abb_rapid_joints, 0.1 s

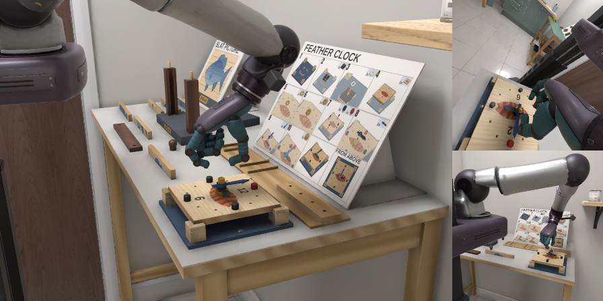R joints 64 80 63 92 116 -96 25, 390 -195 94, 2 -1 -100, -100 8 -2, 20, tips 17 23 107, 17 72 108, 6 43 74, -10 40 66, -21 39 60. Torso joints 843. Base. Camera 240 -1010 410, 19 93 -32, 98 -20 -2
MoveAbsJ [64.2,79.7,63.4,92.2,116.1,-95.7,25.0], vmax, fine, tool0;
g_MoveTo 19.7;
Set_thumb [17.0,22.8,107.1];
Set_index [16.9,71.6,108.3];
Set_middle [6.3,43.4,74.0];
Set_ring [-9.8,40.4,66.0];
Set_little [-21.0,39.4,59.9];
Set_torso [843.2];
Set_base [0.0,0.0,0.0];

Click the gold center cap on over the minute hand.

MoveAbsJ [68.1,73.8,67.1,100.1,117.8,-94.3,28.5], vmax, fine, tool0;
g_MoveTo 28.6;
Set_thumb [15.4,16.6,106.9];
Set_index [15.9,77.5,108.0];
Set_middle [6.3,43.6,73.4];
Set_ring [-9.8,40.5,65.3];
Set_little [-21.7,39.5,59.5];
